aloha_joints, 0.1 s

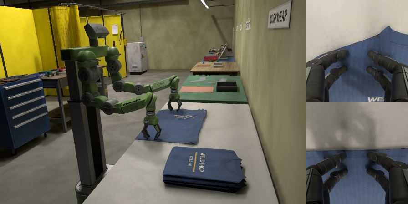R joints 10 -4 65 49 124 143 -64, 528 -274 819, 0 0 -100, -100 3 0, 38, tips 18 -27 146, 18 27 147, -18 27 146, -18 -27 146. L joints 14 10 55 41 128 137 -71, 568 315 818, 0 0 -100, 99 -10 0, 38, tips 18 27 146, 18 -27 146, -18 -27 147, -18 28 146. Torso joints 629. Base. Camera 932 -1580 1448, -27 92 -28, 96 27 -5
[0.236, 0.182, 0.969, 0.722, 2.235, 2.393, -1.247, 0.30, 0.018, 0.027, 0.146, 0.018, -0.027, 0.146, -0.018, -0.027, 0.147, -0.018, 0.028, 0.146, 0.170, -0.066, 1.139, 0.857, 2.159, 2.499, -1.122, 0.30, 0.018, -0.027, 0.146, 0.018, 0.027, 0.147, -0.018, 0.027, 0.146, -0.018, -0.027, 0.146, 0.629, 0.000, 0.000, 0.000]

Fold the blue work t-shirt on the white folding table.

[0.237, 0.184, 0.956, 0.727, 2.244, 2.381, -1.239, 0.30, 0.018, 0.027, 0.146, 0.018, -0.027, 0.147, -0.018, -0.027, 0.147, -0.018, 0.028, 0.146, 0.170, -0.065, 1.132, 0.860, 2.163, 2.493, -1.118, 0.30, 0.018, -0.027, 0.146, 0.018, 0.027, 0.147, -0.018, 0.027, 0.146, -0.018, -0.027, 0.146, 0.629, 0.000, 0.000, 0.000]
